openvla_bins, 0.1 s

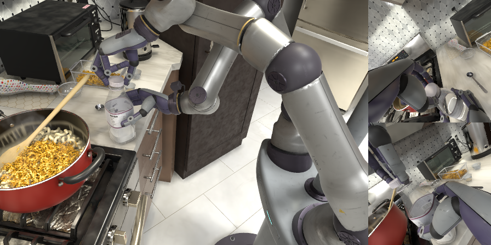R -185 -25 786, -83 53 -16, -49 -58 65, 69, tips 17 10 137, 27 95 138, 6 95 138, -16 95 133. L -178 -115 713, -17 79 59, 98 8 18, 33, tips 18 -27 137, 25 -76 137, 5 -75 138, -11 -27 70. Camera 579, 6 -77 -64

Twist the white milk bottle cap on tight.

128 128 128 128 128 128 160 128 128 128 128 128 128 128 128 128 128 128 128 128 128 128 127 133 132 42 128 128 128 128 128 128 128 128 128 128 128 128
